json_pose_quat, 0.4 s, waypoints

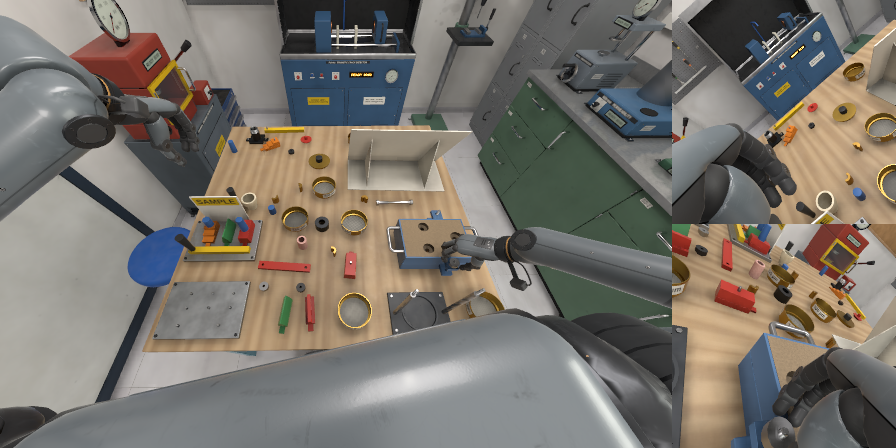R 319 -421 959, 1 1 -100, 76 65 1, 34, tips 17 22 123, 26 72 125, 6 72 124, -13 40 65. L 546 216 1286, 1 0 -100, -97 26 -1, 26, tips 16 -25 124, 25 -68 124, 6 -68 125, -13 -40 67. Base. Head -11 57. Camera 119 -13 1588, 54 -11 -84, -20 -98 0
{"right": {"position": [0.319, -0.421, 0.959], "rotation": [0.001, 0.421, 0.907, 0.005], "gripper": 0.034, "thumb": [0.017, 0.022, 0.123], "index": [0.026, 0.072, 0.125], "middle": [0.006, 0.072, 0.124], "ring": [-0.013, 0.040, 0.065]}, "left": {"position": [0.546, 0.216, 1.286], "rotation": [0.003, -0.610, 0.792, -0.003], "gripper": 0.026, "thumb": [0.016, -0.025, 0.124], "index": [0.025, -0.068, 0.124], "middle": [0.006, -0.068, 0.125], "ring": [-0.013, -0.040, 0.067]}, "base": [0.000, 0.000, 0.000], "head": [-0.197, 0.990]}

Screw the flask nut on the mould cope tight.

{"right": {"position": [0.318, -0.422, 0.958], "rotation": [0.002, 0.079, 0.997, 0.005], "gripper": 0.035, "middle": [0.006, 0.073, 0.124], "ring": [-0.013, 0.040, 0.066]}, "left": {"position": [0.547, 0.216, 1.286], "thumb": [0.017, -0.025, 0.124]}, "head": [-0.195, 0.989]}
